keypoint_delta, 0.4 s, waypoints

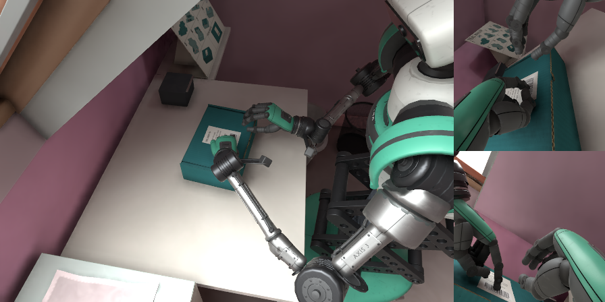R 54 690 647, -87 47 13, -45 -88 14, 14, tips 14 32 124, 21 61 125, 5 61 125, -13 62 122, -27 64 109. L -6 761 577, -2 97 26, 5 26 -96, 0, tips 32 -78 95, 26 -110 122, 5 -40 64, -10 -37 59, -22 -37 54. Base. Camera 1539, -1 78 62, 100 2 0

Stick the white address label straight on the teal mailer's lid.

R500500500t500500500i500500500m500500500r500500500l500499500 L511504498502501494502502495t500500500i504508503m500501501r500500500l500500500 B500500500
